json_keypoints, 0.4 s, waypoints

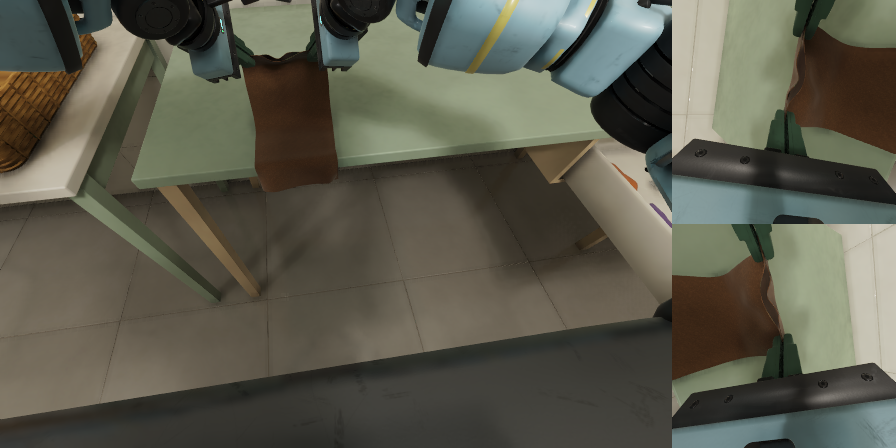R 725 -42 930, 66 29 -70, 72 2 69, 2. L 723 74 930, 66 -29 -69, -73 -1 -69, 2. Base. Head -8 58. Camera 217 -10 1179, 52 -7 -85, -14 -99 0
{"right": {"points": [646.5, -77.2, 1013.6, 717.3, -42.4, 922.4, 733.3, -42.1, 937.7]}, "left": {"points": [643.5, 109.3, 1012.9, 714.6, 73.8, 922.3, 730.7, 74.1, 937.6]}, "base": [0.0, 0.0, 0.000], "head": [-0.140, 1.014]}

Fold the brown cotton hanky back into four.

{"right": {"points": [676.4, -76.2, 1021.3, 747.6, -41.4, 930.6, 762.2, -41.2, 944.4]}, "left": {"points": [673.4, 109.8, 1020.7, 744.3, 74.2, 930.0, 760.0, 74.5, 944.8]}, "base": [0.1, 0.5, 0.000], "head": [-0.139, 1.012]}
